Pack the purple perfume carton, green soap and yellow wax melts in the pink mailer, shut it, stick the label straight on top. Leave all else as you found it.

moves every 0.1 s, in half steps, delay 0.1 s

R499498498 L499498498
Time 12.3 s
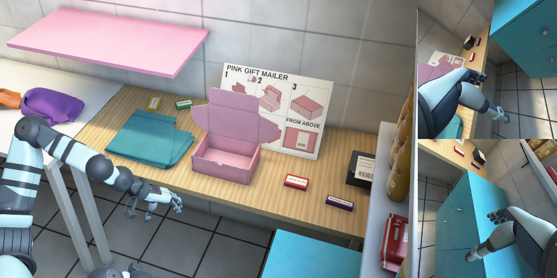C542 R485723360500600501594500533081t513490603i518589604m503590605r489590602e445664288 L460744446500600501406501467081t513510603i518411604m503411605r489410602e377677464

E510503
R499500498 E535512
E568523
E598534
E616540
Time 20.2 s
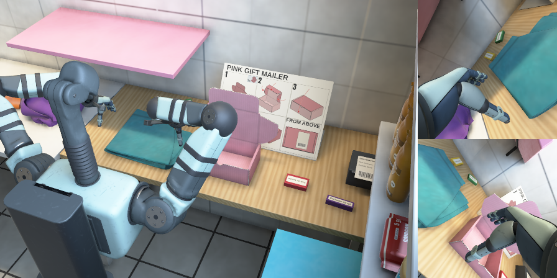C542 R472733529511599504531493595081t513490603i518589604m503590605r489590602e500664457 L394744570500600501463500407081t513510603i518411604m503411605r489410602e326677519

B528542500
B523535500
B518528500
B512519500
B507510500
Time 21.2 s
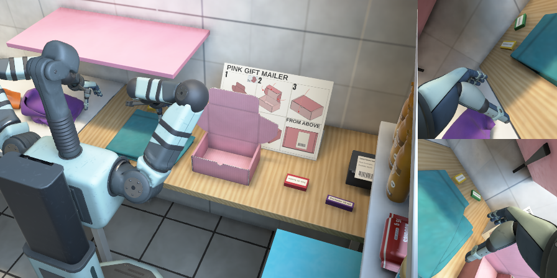C542 R456733552511599504531493595081t513490603i518589604m503590605r489590602e484664481 L378743593500600501463501407081t513510603i518411604m503411605r489410602e310677542

R491520527503500486500t500503501i500497501m500497500r500497500
R487540555507500469500t500505501i500495501m500495500r500495500
R480552573507498463500m500495500r500495500e395502594 L499498498
R476554581507494463500t500504500i500495500m500495500r500495500e387514588
R475554583506492467500t500505501i500498500m500499500
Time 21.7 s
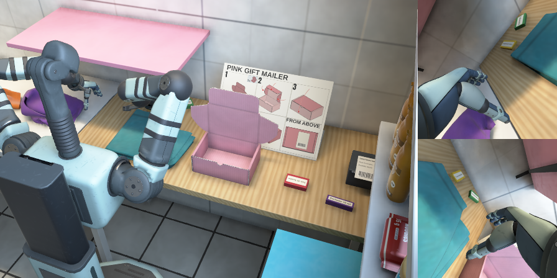C542 R454739560525597507529486595080t513493604i518585605m503586605r490586602e470663495 L378744593500600501463501407081t513510603i518411604m503411605r489410602e310677542

R476552585505490470500t500514502i500493501m500496500
R479550588502486473500t500502500i500499500m500499500
R481548592500484478500t500498499m500498500e455568565
R481544592498482484500i500503499e470570555
R484542595495482487500e466566544
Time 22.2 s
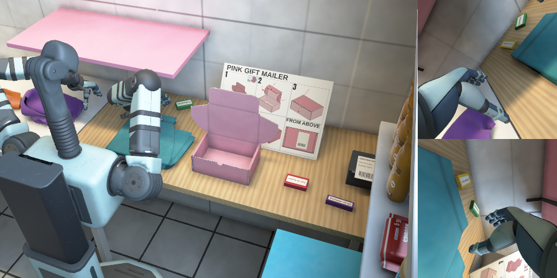C542 R448755588552584513512477597068t513501605i518580606m503582605r490582602e448677515 L378744593500600501463501407081t513510603i518411604m503411605r489410602e310677542

R489536597493480492500i500501500e471562535
R496532597490478497500
R512528599488478503500
R528522597486478508500
R553512580484476513500
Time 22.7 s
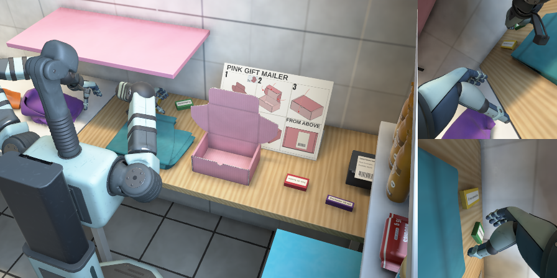C542 R446765615555582516493486599072t513497604i518582605m503581605r490582602e442695526 L378744593500600501463501407081t513510603i518411604m503411605r489410602e310677542

R578504559483478517500
R584502533484480519500
R575508509485482517500
R547506499491490510500
R517502495
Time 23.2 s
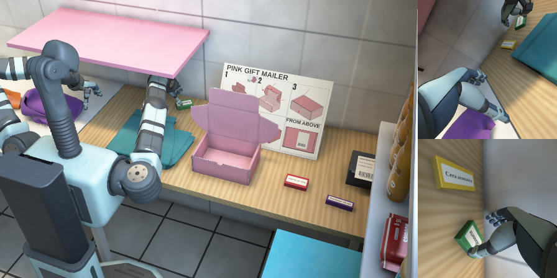C542 R463769629540591511475499597072t513497604i518582605m503581605r490582602e450712530 L378744593500600501463501407081t513510603i518411604m503411605r489410602e310677542

hold
R500496496500500500500
R502498495
hold
R503500492
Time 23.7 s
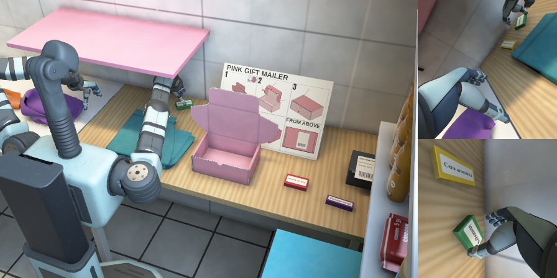C542 R465769629538592510474500597072t513497604i518582605m503581605r490582602e451715530 L378744593500600501463501407081t513510603i518411604m503411605r489410602e310677542

R504510490501498502500
R509522486t500503500i500499500m500499500r500499500
R508526488t500506500i500495500m500495500r500495500
R504526494t500506500
R500518496t500506500i500495500m500495500r500495500
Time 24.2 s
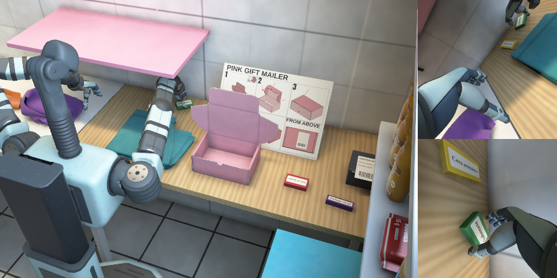C542 R466773628537592510473500596068t513500604i518580605m503580605r490581602e454713530 L378744593500600501463501407081t513510603i518411604m503411605r489410602e310677542

Rt500506500i500495500m500495500r500495500
Rt500506500i500495500m500495500r500495500
Rt500505500i500495500m500495500r500495500
Rt500505500i500495500m500495500r500495500
Rt500505500i500495500m500495500r500495500
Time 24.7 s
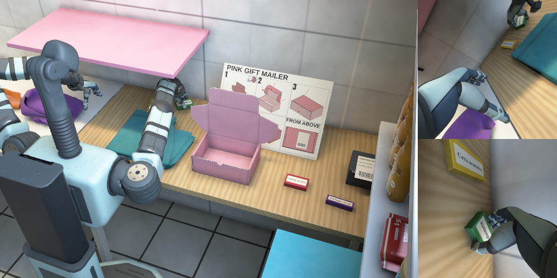C542 R466776628537592510473500596053t513507604i518573605m503573605r490574602e454715530 L378744593500600501463501407081t513510603i518411604m503411605r489410602e310677542

Rt500505500i500495500m500495500r500495500
Ri500498500m500499500r500495500
Rt501517498i500492499m500497499
Rt502528494i500486498m500494498r500497500
Rt502531492i500484497m500492498r500496499
Rt502531492i499482497m500490498
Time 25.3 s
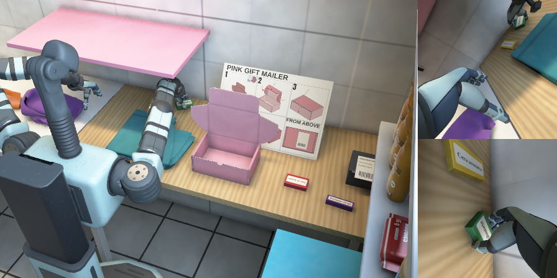C542 R466776628537592510473500596045t513511604i518569605m503569605r489567602e454715530 L378744593500600501463501407081t513510603i518411604m503411605r489410602e310677542

Rr500495499
hold
Ri500482497
hold
R501500493
R503498490
R503498490
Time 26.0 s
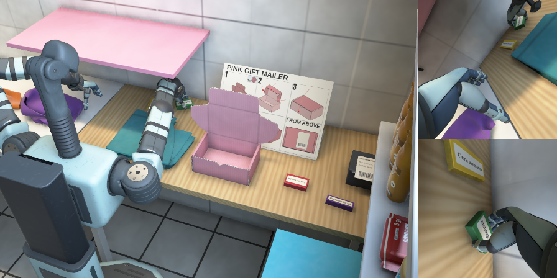C542 R466776628538592510473500596044t513512604i518569605m503569605r489565601e454714530 L378744593500600501463501407081t513510603i518411604m503411605r489410602e310677542

R501498493
hold
hold
R505490502511506500500t500530492r501497500 L512526504506514493500t500498501i500502501m500502500r500502500
R511480511519508499500 L522552513510528487500t500495501i500505501m500506500r500506500
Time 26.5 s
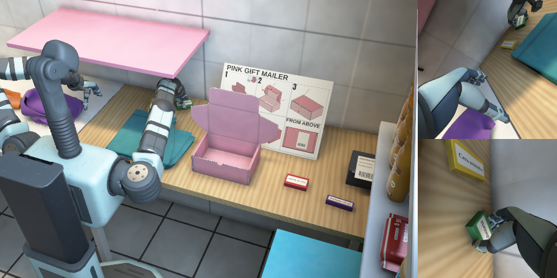C542 R467775627538592511474499596044t513512604i518569605m503569605r489565601e455713530 L378744594500600502461502408081t513510603i518411604m503411605r489410602e310677542

R521472515516498496500 L526562522512534487500t500492501i500508501m500509500r500509500
R527472513508488493500 L528558527512534487500i500505500m500505500r500505500
R524480506504490494500 L531552535511534489500t500495500i500505500m500505500r500505500
L532548543512536491500t500493501i500503501m500502500
L535544551512536491500t500499500i500501500m500501500r500501500
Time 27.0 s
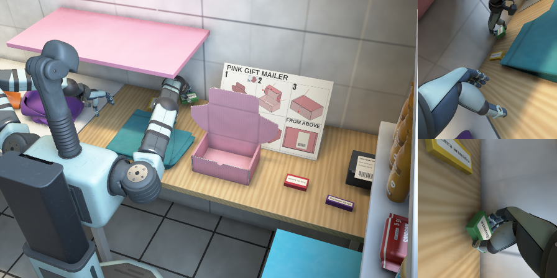C542 R472770631541589521470491595044t512512604i518569605m503569605r489566602e458711529 L386760602513599509435515425069t513501604i518420605m503419605r490419602e304692549

L537540554510536494500t500496500i500502500m500501500r500501500
L542534556510538498500t500489500i500507500m500504500
L547528559511538500500t500501500i500500499m500501500
L551522557510536503500i500498500
L555518556510536504500
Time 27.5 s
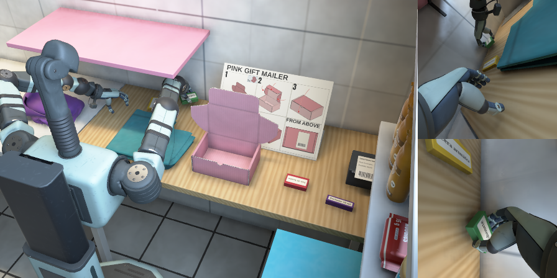C542 R472770631541589521470491595044t512512604i518569605m503569605r489566602e459711529 L398770619519597512414522454059t513495605i518424605m503422605r490420602e315699559

L559512552509536507500
L562506546510534509500
L568498540511534511500
L570492530510534513500
L572486514509532516500
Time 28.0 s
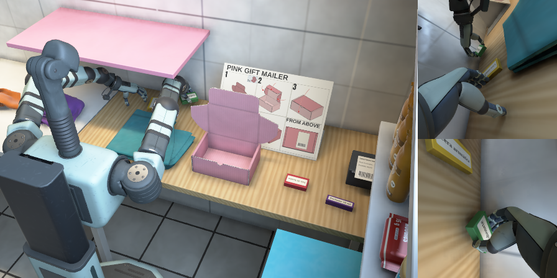C542 R472770632541589521470491595044t512512604i518569605m503569605r489566602e459711529 L415772632515598515402517488066t513500605i518421606m503421605r490420602e341705568

L573484499509530518500
L567488484511530517500
L554494474511526517500
L530496479506516510500
L509496490
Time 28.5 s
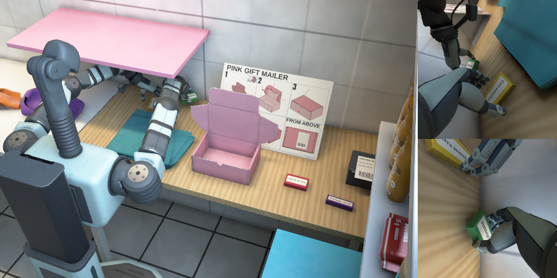C542 R472770631541589521470491595044t512512604i518569605m503569605r489566602e459711529 L432770631504598521401501516066t513500605i518421606m503421605r490420602e367711567

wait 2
Rt502530492
hold
L498498494
L496498491
hold
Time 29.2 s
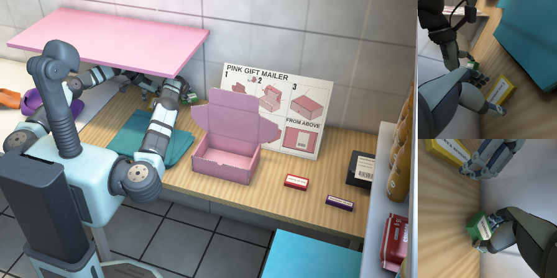C542 R472770631541589521470491595044t513512604i518569605m503569605r489566602e459711529 L432770630504598521401500517066t513500605i518421606m503421605r490420602e369711566

hold
hold
L504510500t500499500i500501500m500502500r500503500
L508520503t500497500i500504500m500505500r500505500
L504526500r500505500
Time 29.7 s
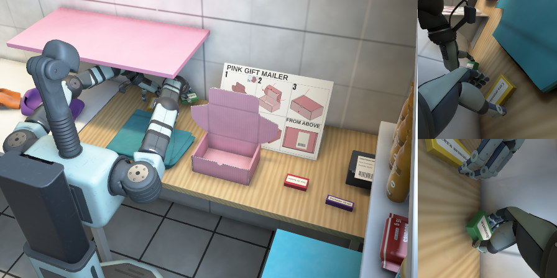C542 R472770631541589521470491595044t513512604i518569605m503569605r489566602e459711529 L433771630504598521401500517066t513500605i518421606m503421605r490421602e369712566

L501522497501498502500t500497500i500504500m500505500r500505500
L498512494t500497500i500504500m500505500r500505500
Lt500497500i500504500m500505500r500505500
Lt500497500m500505500r500505500
Lt500497500i500505500m500505500r500505500
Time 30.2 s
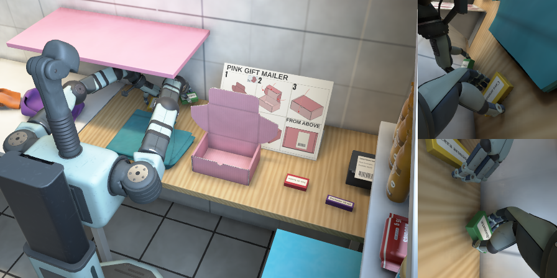C542 R472770631541589521470491595044t513512604i518569605m503569605r489566602e459711529 L434775631503598521401500516056t513495605i517425605m504429605r490429602e371716566

Lt500497500m500505500r500505500
Lt500497500m500505500r500505500
Lt500497500i501505500m500505500r500505500
Lt500497500m500505500r500505500
Lt500501500i501505500m499500500r500505500
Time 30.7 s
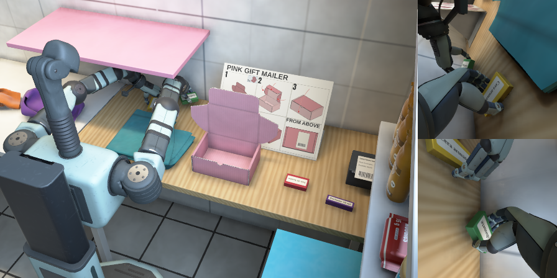C542 R472770631541589521470491595044t513512604i518569605m503569605r489566602e459711529 L434775631504598521401500516049t513492605i517426605m504435605r490435602e371716566

Li500506500m500499500r499500500
Lr500499500
hold
Li500505500
Li500505500
hold
Li500505500
hold
Li501505500
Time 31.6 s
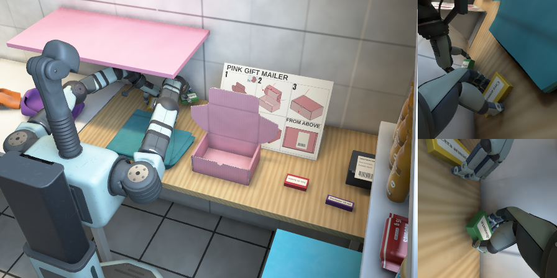C542 R472770631541589521470491595044t513512604i518569605m503569605r489566602e458711529 L434775631504598521401500516047t513493605i517432605m504436606r490437602e371716566

hold
Li501505500
Li500505500
L496504495
Li500505500
Li500505500
hold
Li500505500
Li500505500
Li500505500
Li500506500
Li500506500
Li500506500
Li500508500
Lt500496500i500505499m500502500r500501500
R498500494502500499500 L494504496500500500500t500483498i500511497m500505498r500502499
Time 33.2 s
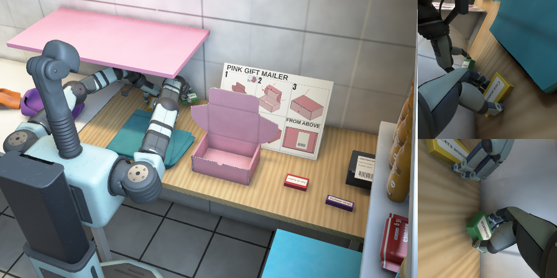C542 R472770631541589521470491595044t513512604i518569605m503569605r489566602e458711529 L434775631504598521401500516044t513493605i517437606m504436606r490437602e371717566

R491498482513500499500 L488494496501502491500t501472495i500517495m500508498r500504499
R481492469522500500500 L483482496501502480500t502470493i500519494m500508497r500504499
R473488455528498500500 L479470496501502471500t502469492i500521494m500510497
R468486446532498500500 L474464493504504468500t501477496i500517496m500508499r500503500
R465486439534498499500 L464462491504504466500t501478496i499516496m500507499r500502500
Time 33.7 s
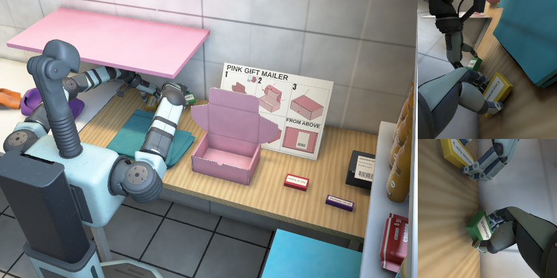C542 R468769626541585534470477593044t513512604i518569605m503569605r489566602e466700524 L431772631517596521402513517039t513490605i518439605m503438605r489439602e361713568

R460484428532498500500 L456462487502502467500r500502500
R459480419530500499500 L449464480504502466500r500502500e403506500
R460476415523500499500e514468477 L439462466504502466500
R463472413515500500500e516470476 L433466451505500470500
R469466411508500499500e517470474 L434472438507498475500t502476496r500503499
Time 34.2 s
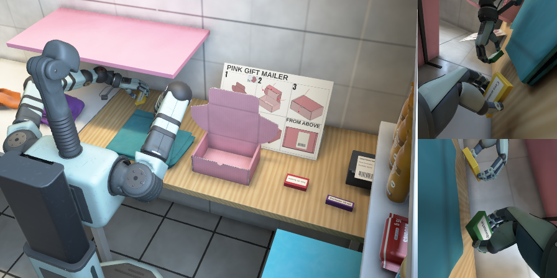C542 R457764607541571557468452582044t513512604i518569605m503569605r489566602e471688517 L419762627546585524412542521040t513491605i517439605m503439605r489440602e334711568

R471464412499500498500t503531491i499482497r501497500 L439482428508496482500t501477496
R476462413491500499500 L444490419509494486500
R474464420485502500500 L447498426510492487500r501501500
R468470435482502499500 L445504449511490489500t501474495i500517496m500507498r501501500
R473480459484502498500 L457506472510490494500t501476496i500516496
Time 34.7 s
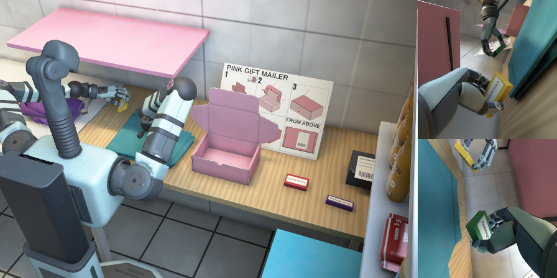C542 R449754584541572556468454583044t514512604i517569605m503569605r490565602e475678508 L403758609559573534419555521039t513491605i517439605m503439605r489441602e306709557

R489490483 L480504488t500477496i500515496m500506498
R500498496
hold
Rt500530491i499481497
hold
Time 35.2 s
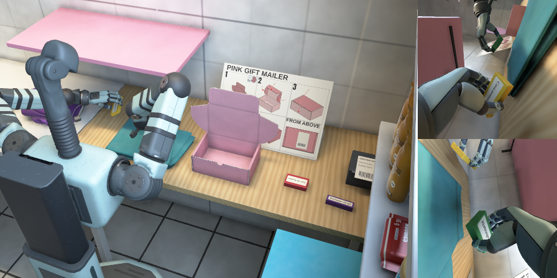C542 R445752579542576551468460586044t514512604i517569605m503569605r490565602e471674507 L397759606559570540420557520039t513491605i517439606m503439605r490441602e300711552

hold
R497498499 L500496500
hold
hold
hold
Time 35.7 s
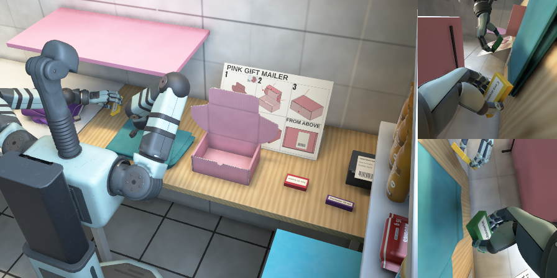C542 R445751579542576551468460586044t513512604i517569605m503569605r490565602e471674507 L397759606559570540420557520039t513491605i517439606m503439605r490441602e300711552

R500496496
R501488497e505496502 L500488496e501496502
R501474497e506482504 L499472498e501480502
R501458497e503464501 L501458497e503464501
R500448496e501456497 L500450496e503456501
R500446496e501456497 L500446496e502454499
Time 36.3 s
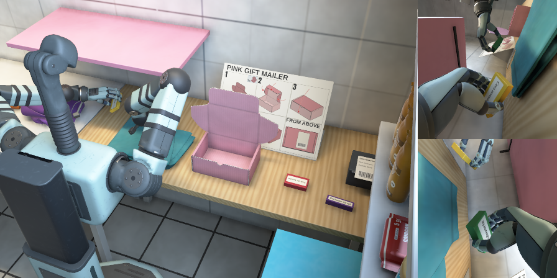C542 R445746579542576551468460586044t513512604i517569605m503569605r490565602e471669507 L397753607559570539420557520039t513491605i517439606m503439605r490441602e299706552

R500454496e500458500 L501452497e503458501
R501458497e499462503 L501458497e503460503
R501464497e500466506 L501464497e504462505
R501476497e499476509 L501476497e507470506
R501492497t499530492i500481497m501489498
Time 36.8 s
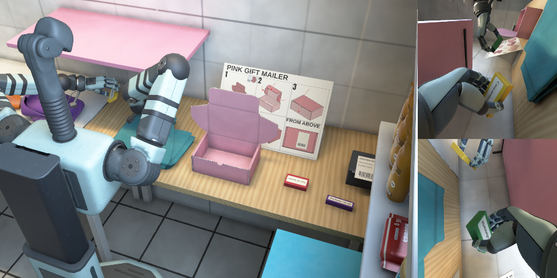C542 R445734579542576551468460586044t513512604i517569605m503569605r490565602e471657507 L397741606559570539420557520039t513491605i517439606m503439605r490441602e299694552

hold
hold
hold
hold
B499498500
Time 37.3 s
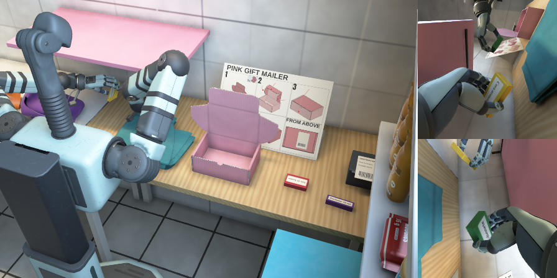C542 R445733579542576550468460586044t511512604i517568605m504569605r490566602e471656507 L397740607559570539420557520039t513491605i517439606m503439605r490441602e299693552

B495493500
Rt502530492 B489484500
B483475500
B478467500
B473460500
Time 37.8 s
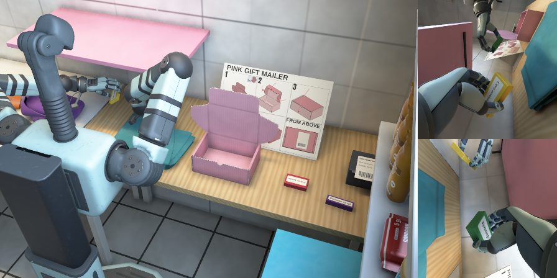C542 R449733574542576550468460586044t511512604i517568605m504569605r490566602e476656501 L401741601560570539420557519039t513491605i517439606m503439605r490441602e304693546

Li500515497m501507498r500501500 B469454500
Rt503530492r500497500 B465449500
B464447500
B464446500
B463445501
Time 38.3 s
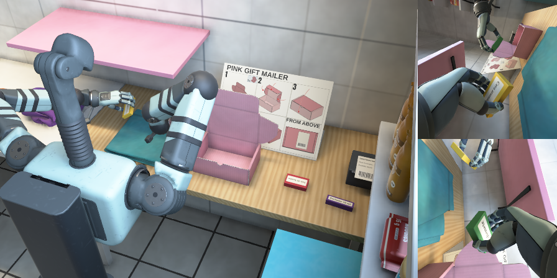C542 R467733547542576551468460586044t512512604i517568605m504569605r490566602e493656475 L418740574559570540420557520040t513491605i517439606m504439605r490440602e321693520

B464448501
B466451500
B470455500
B474460500
B478467500
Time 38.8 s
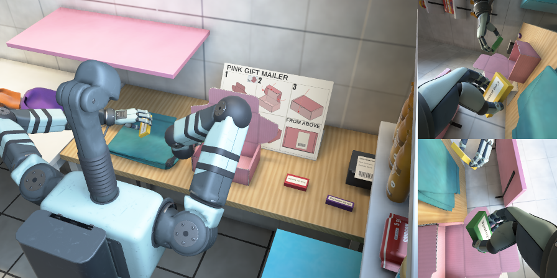C542 R485733519542575551468460586044t512512604i517568605m504569605r490565602e512656447 L437740546559570540420557520040t513491605i517439606m504439605r490440602e340693492

B483476500
B489484500
hold
Rt503531491m500490498r500497500
hold
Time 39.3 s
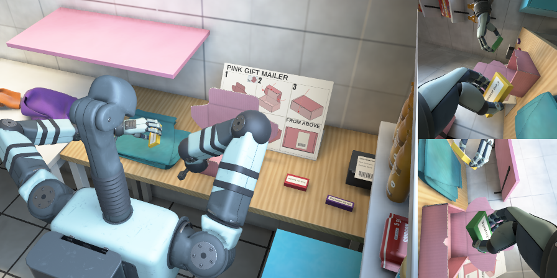C542 R494733507541575551468460586044t512512604i517568605m504569605r490565602e520656436 L446740534559570540420556520040t513491605i517439606m504439605r490440602e348693480

hold
hold
hold
hold
hold
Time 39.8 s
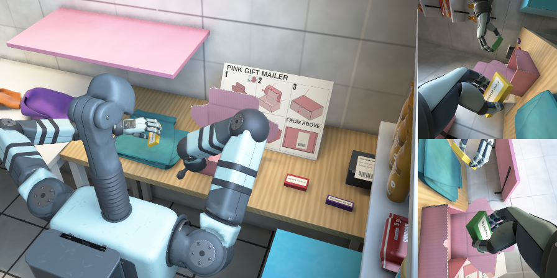C542 R493733508542576551468460586044t514512604i517569605m504569605r490565602e520656436 L445740535559570540420557519040t513491605i517439606m504439605r490440602e348693480

hold
hold
R506508510493486499500
R514518525485472495500
R520520533483468496500
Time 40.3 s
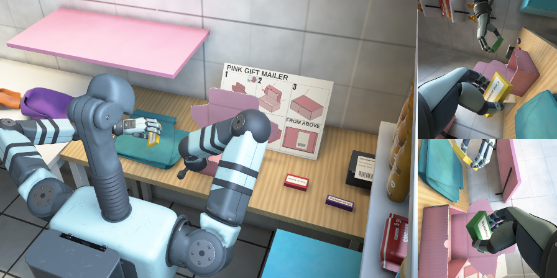C542 R493733508541576550467461586044t514512604i517569605m504569606r490565602e524657435 L445740535559570539420557519040t513491605i517439606m504439605r490440602e348693480

R518518534483466496500
R515514533485466495500
R513514533485466495500
R516516535485466495500
R518516534485466495500t501530492r500497500
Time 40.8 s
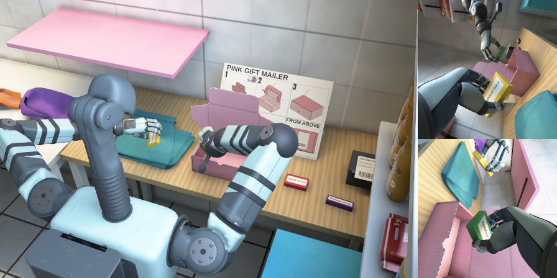C542 R498740519530583548438478575044t514512604i517569605m504569606r490565602e537664431 L445740535559570540420557519040t513491605i517439606m504439605r490440602e348693480

R520518533483468494500
R516518535483468496500
R516518535485468495500
R514522531485468495500
R511530523483468496500
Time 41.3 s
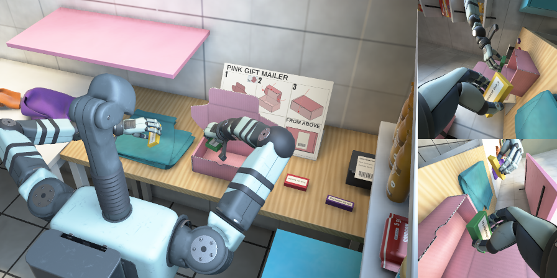C542 R502745529520588542417492555044t514512604i517569605m504569606r489565603e535671437 L445740535559570540420557519040t513491605i517439606m504439605r490440602e348693480

R509534516485470495500
R505520507492482497500
R502504499497494499500t500530492r500496499
hold
hold
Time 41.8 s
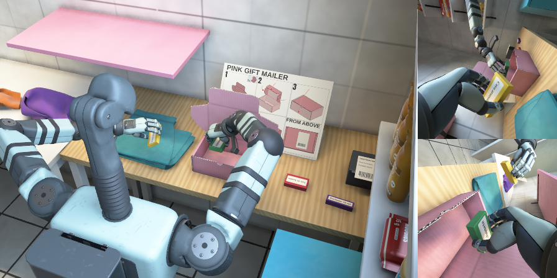C542 R504752533515592537407500537044t514512604i517569605m504569606r489565603e531678444 L445740535559570539420557519040t513491605i517439606m504439605r490440602e348693480

hold
hold
R501500497
R504500499
hold
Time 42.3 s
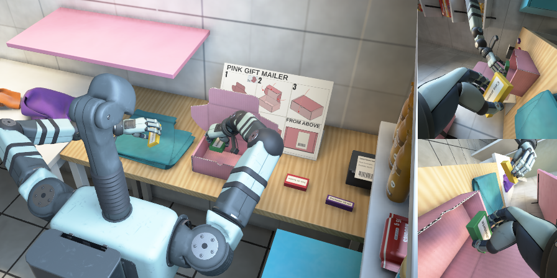C542 R504752533515592536407500537044t513512604i517569605m504569606r489565602e531678444 L445740535559570540420557519040t513491605i517439606m504439605r490440602e348693480

Lt502477496m500507497
hold
hold
R504532494506498500500
R508566493510494498500
